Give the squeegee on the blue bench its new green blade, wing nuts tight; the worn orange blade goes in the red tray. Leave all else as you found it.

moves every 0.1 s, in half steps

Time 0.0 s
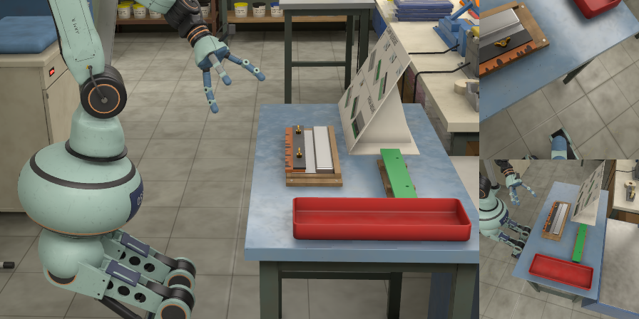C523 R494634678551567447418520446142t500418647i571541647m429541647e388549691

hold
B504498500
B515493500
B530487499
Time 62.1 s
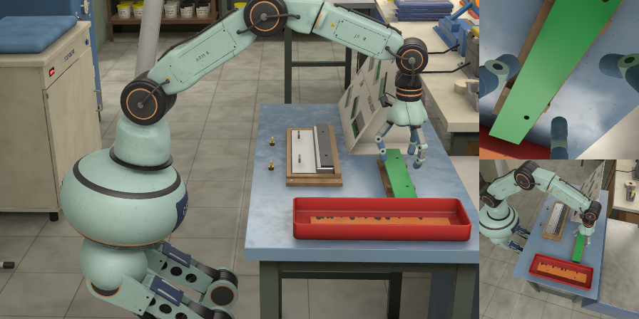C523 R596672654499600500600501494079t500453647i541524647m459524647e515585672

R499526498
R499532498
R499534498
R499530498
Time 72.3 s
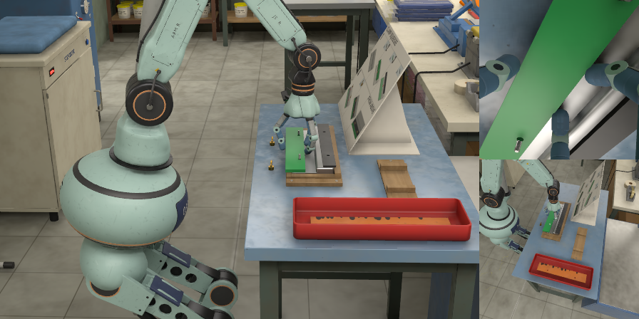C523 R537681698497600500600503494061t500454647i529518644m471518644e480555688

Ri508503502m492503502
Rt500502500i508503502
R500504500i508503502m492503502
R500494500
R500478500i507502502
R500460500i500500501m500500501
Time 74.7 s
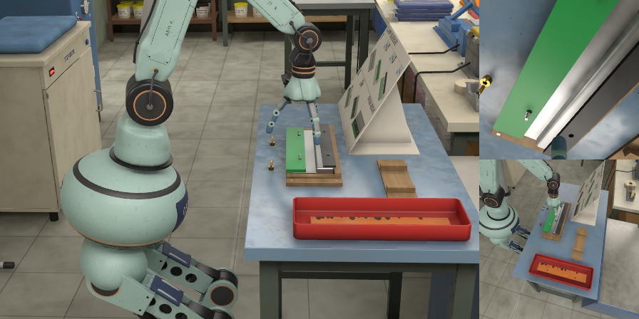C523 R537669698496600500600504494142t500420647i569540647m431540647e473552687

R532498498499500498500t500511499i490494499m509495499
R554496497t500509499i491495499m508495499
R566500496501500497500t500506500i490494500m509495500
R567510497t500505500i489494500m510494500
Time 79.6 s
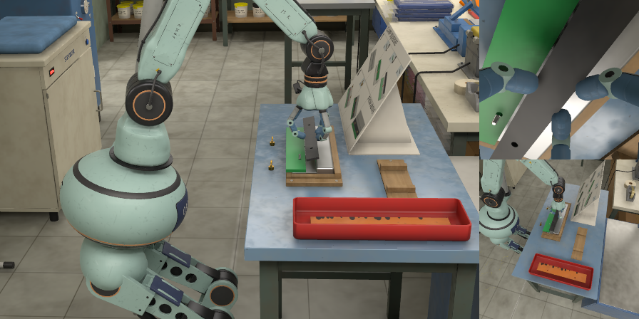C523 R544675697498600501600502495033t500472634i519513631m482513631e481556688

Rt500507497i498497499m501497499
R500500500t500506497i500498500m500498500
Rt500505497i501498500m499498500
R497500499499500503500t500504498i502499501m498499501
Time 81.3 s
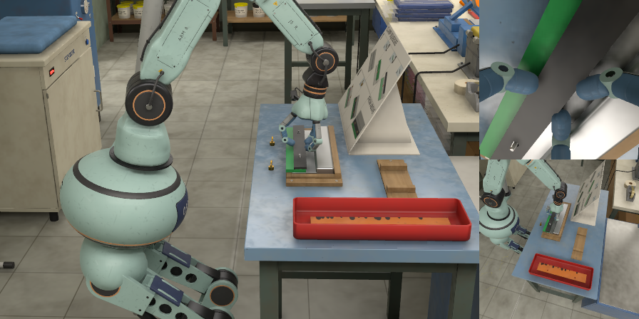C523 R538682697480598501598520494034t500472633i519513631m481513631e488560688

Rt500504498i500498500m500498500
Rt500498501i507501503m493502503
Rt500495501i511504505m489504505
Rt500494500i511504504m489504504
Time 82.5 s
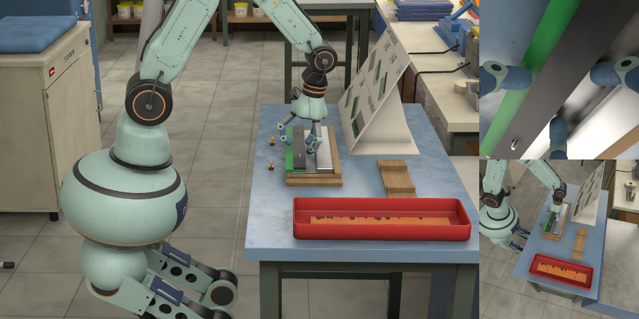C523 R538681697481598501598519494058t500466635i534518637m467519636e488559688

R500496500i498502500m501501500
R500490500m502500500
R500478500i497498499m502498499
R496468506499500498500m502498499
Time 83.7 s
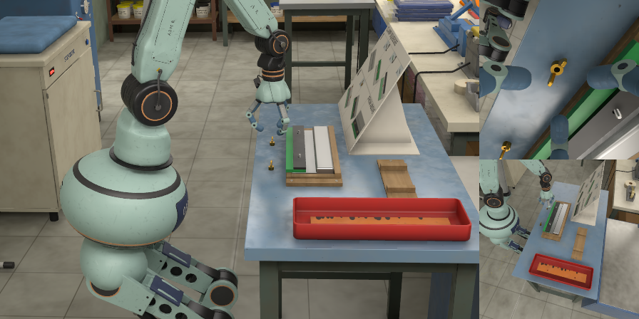C523 R519679720500600499600500494053t500466635i530517636m470518636e470551690

R500520500
R502508499
hold
hold
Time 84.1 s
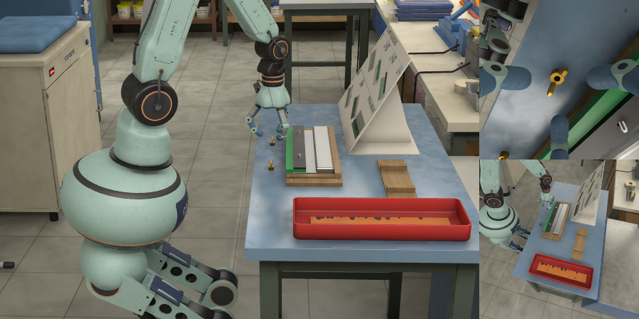C523 R519681720500600500600500494053t500466635i530517636m470518636e472552691

R500508500500502500500t500504498i495498497m504497497
R500518500
R500522500502502499500t500504498i496498498
R500520500i497498499m503498499
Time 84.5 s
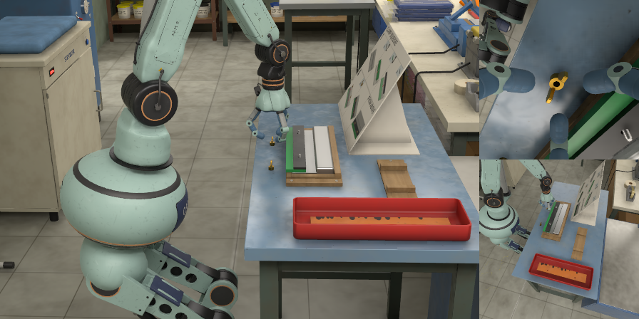C523 R520684720500600500600500493045t500470633i526515633m474515633e474553692

R500518500m503498500
R500518500t500501500
R500518500t500499500i497498498m503498498
R500514500t500502500i499499500m501500500
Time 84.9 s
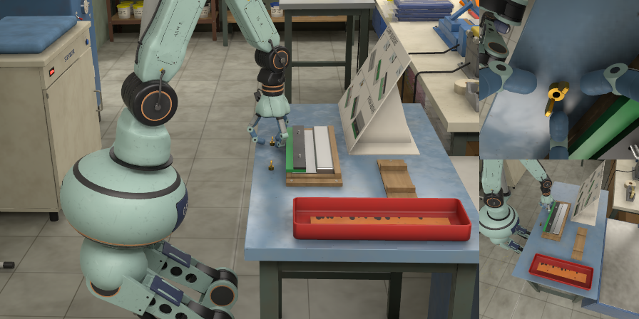C523 R520688720500600500600500493040t500471633i524514632m477513633e477554694

R500508500
hold
Rt500502500
hold
Rt500505500i496498500m504498500
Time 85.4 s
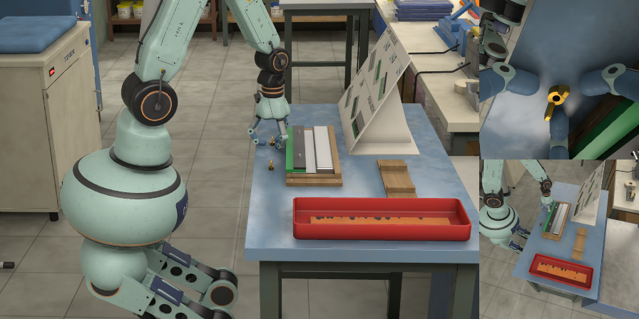C523 R519689720500600500600500493037t500473632i523513632m477513632e478555694

hold
Rt500504500i496498500
Rt500503500i496498500m504498500
Rt500503500i496498500m504498500
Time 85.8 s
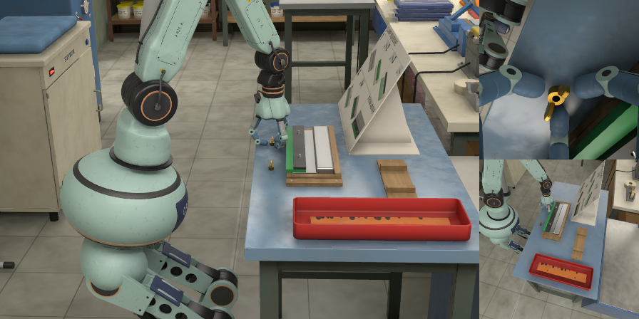C523 R520689720500600500600500493026t500478632i518510632m482511632e478555694

Ri496498500
Rt500503500i496498500m504498500
Rt500503501i496498501m503498501
Rt500504501i496498501m503498501
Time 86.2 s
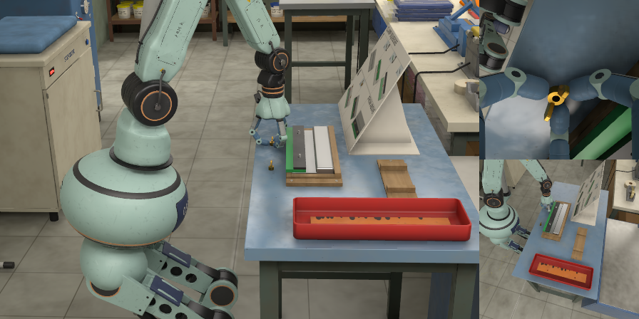C523 R520689720500600501600500493017t500482632i514508633m486508632e478555694

Rt500504500i496498500m504498500
Rt500504500i496497500m504497500
Rt500499500i496497500m504497500
Rt500499500i501500500m504497500
Rt500501499i499499499m501499499
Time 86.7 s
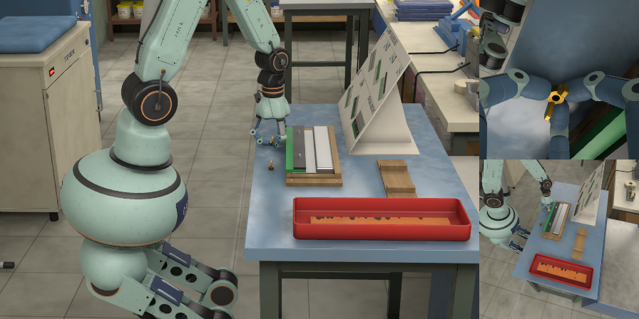C523 R520689720500600501600500493011t500483633i510506633m490506633e478555694

Rt500505498i496498497m503498497
Ri495497497
hold
hold
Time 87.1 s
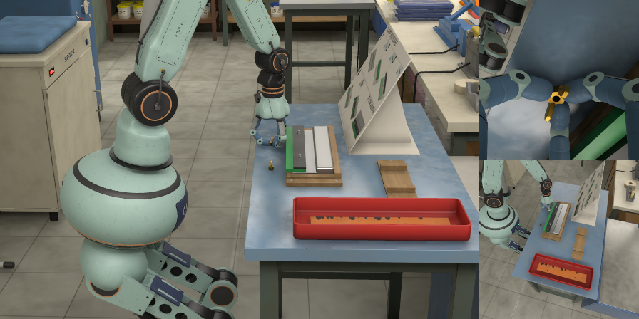C523 R520689720500600501600500493010t500485632i510506632m490506632e478555694

R500492500
R500478500m503497498
R500462500
R504448500
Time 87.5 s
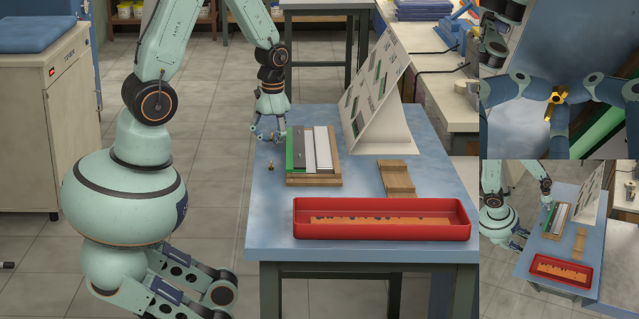C523 R520685720500600501600500493010t500485633i509506632m490506632e474553692

R523444498
R546448499
R563466497498498501500
R569486497
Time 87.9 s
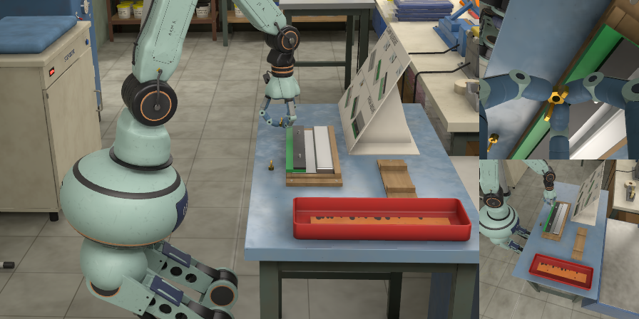C523 R528674720500600500600500493010t500485633i509506632m490506632e472552691

R558494497
R539498499
R520498500
hold
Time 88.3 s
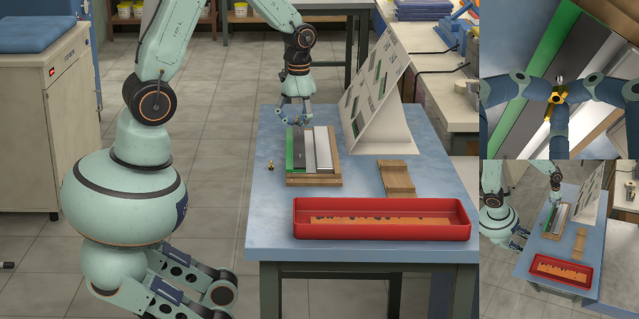C523 R537674719500600500600500494010t500485633i509506632m490506632e477554692

hold
hold
Rt500504497i498497498
R500502500
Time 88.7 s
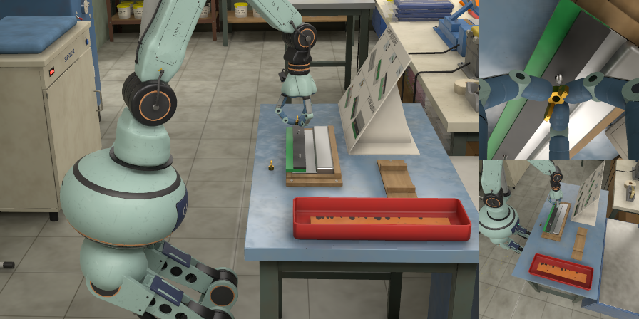C523 R537674719500600500600500494010t500485633i510506632m490506632e477554692

R504514498503498505500
R506526499504498509500
R506524499503500507500
R502516499
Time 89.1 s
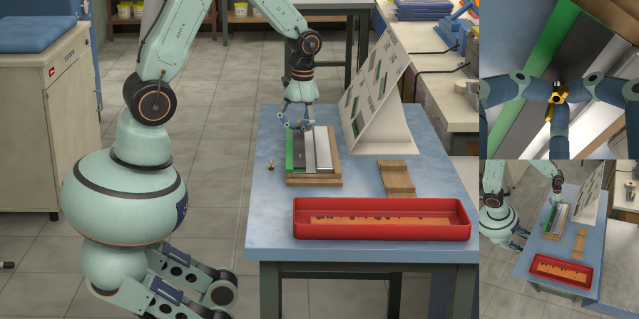C523 R538677719495600502600505495010t500485632i510506632m490506632e482556693

R500514500
R500512500
hold
R500502500
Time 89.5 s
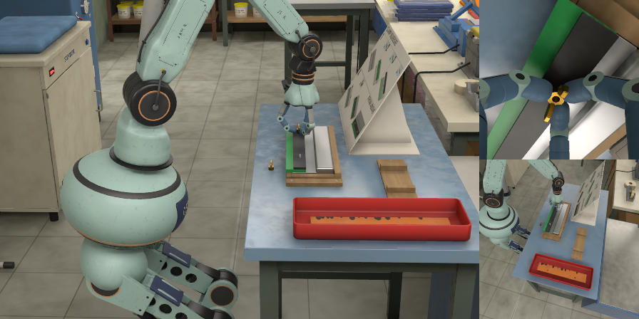C523 R538680719495600502600505495010t500485632i510506632m490506632e483557694

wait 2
Rt500503499i498498499m502498499
Rt500501500i499499500m501499500
Rt500499500i501501500m499501500
Rt500497500i503502500m497502500
Rt500495500i505503500m495503500
Rt500483500i518510500m483509500
Rt500482507i525514513m475514513
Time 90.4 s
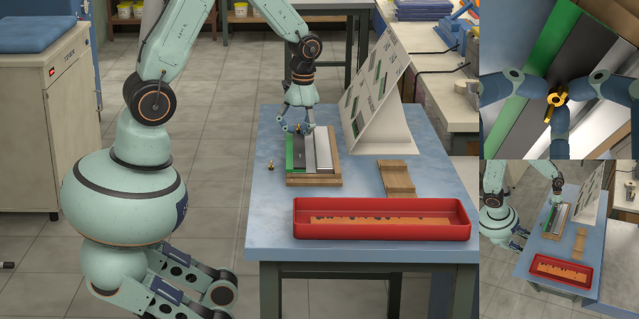C523 R538680719495600502600505495024t500477633i516510632m484510632e483557694

Rt500476514i522513513m478512513
Rt500484512i516509511m483509512
Ri519511509m479512510
Ri520511507m477513508
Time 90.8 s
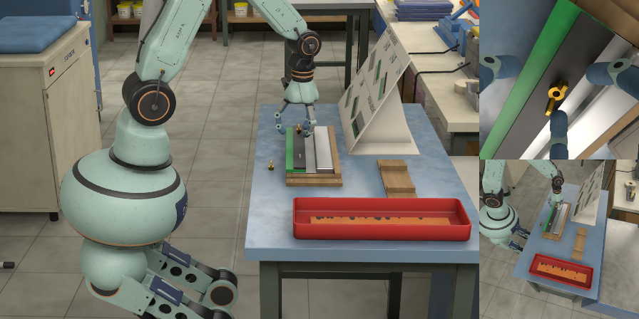C523 R538678719497600502600504494061t500454646i532518643m471516642e482556693

Ri520512506m476514507
Ri505504501m475516506
Ri496498499
Rt500499500i493496498m501500499
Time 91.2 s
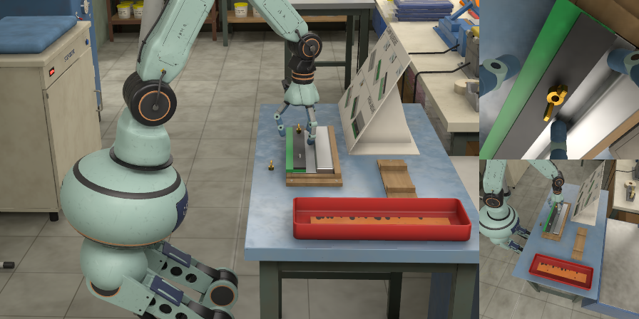C523 R538679719496600501600504494089t500453646i547527648m450528649e483557694

Rm505498498
Rt500499500m507496498
Rm507496499
Rm507496499
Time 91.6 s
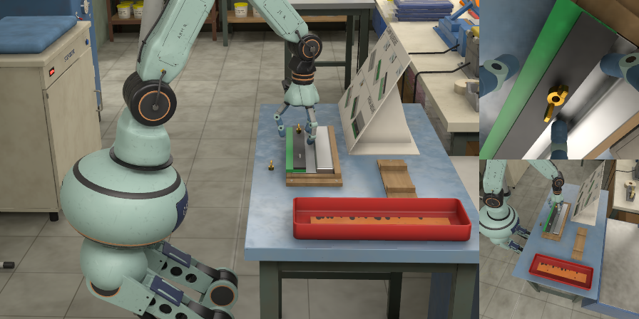C523 R538680719496600502600504494083t500452646i542524647m455526646e483557694

Rm506497500
R500500500500500500500
R500496500499500498500m503499500
R500494500500500496500m501500500
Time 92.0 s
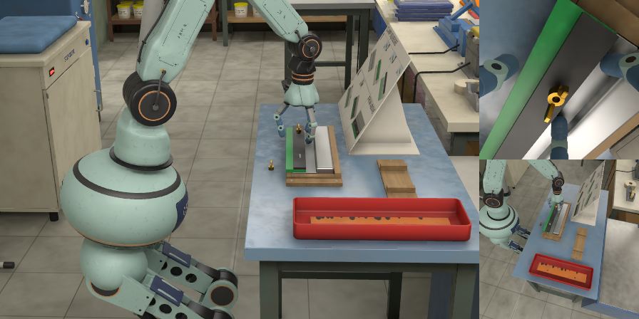C523 R538680719496600501600504494079t500452646i542524647m460523646e483557694

R500492500m499500500
R500492500499500498500m498501500
R503492501498500496500
R504494500
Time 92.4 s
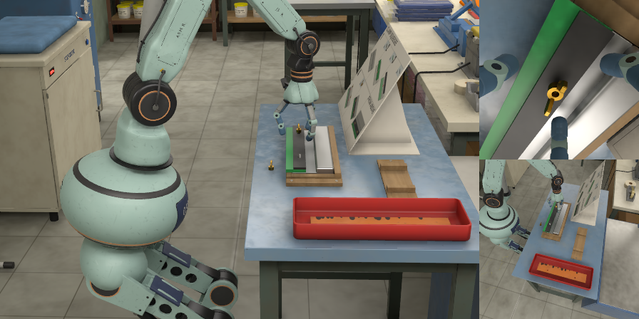C523 R538678719499600501600501494080t500452646i542524647m459524646e481556693

R506494499499500498500
R508492498499500498500
R509492500
R507492501
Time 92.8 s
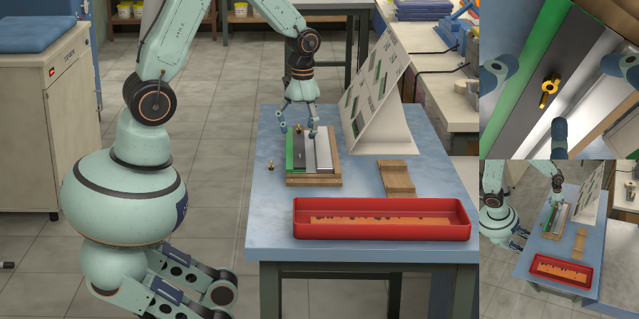C523 R540676719500600501600500494080t500452646i542524647m459524646e480556693

R508496498
R508498498
R506500499
R507500501
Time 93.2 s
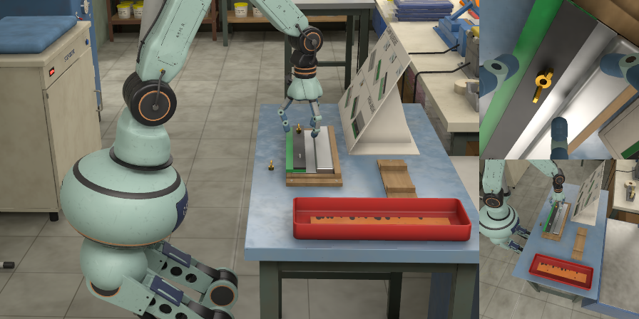C523 R542676719500600501600500494080t500452646i542524647m459524646e481556693

R509502500
R508502498
R508500498
R506498499
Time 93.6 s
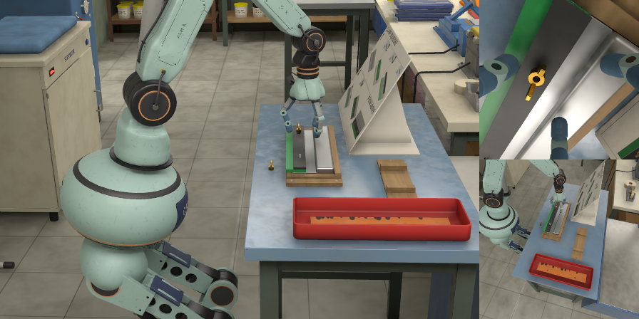C523 R543676719500600501600500494080t500452646i542524647m459524646e482557693

R507500501
R507500501
R509500509
R513500518
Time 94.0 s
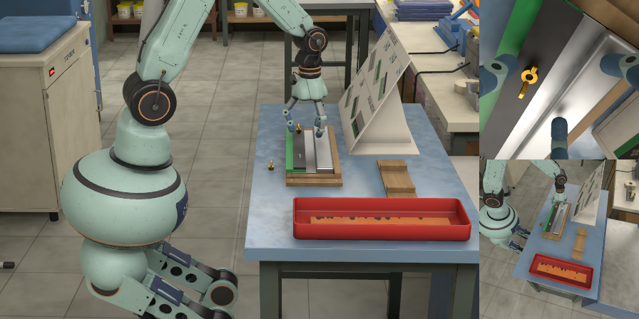C523 R545676719500600501600500494080t500452646i542524647m459524646e483557694

R519500522
R525502519
R531500505
R535500490
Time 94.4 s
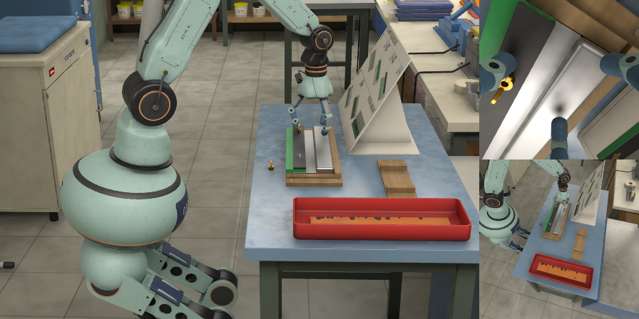C523 R550676723500600500600500494082t500449647i542524647m459524646e487560696

R529500473
R514500463t500504500
R494500459t500505500
R477500464
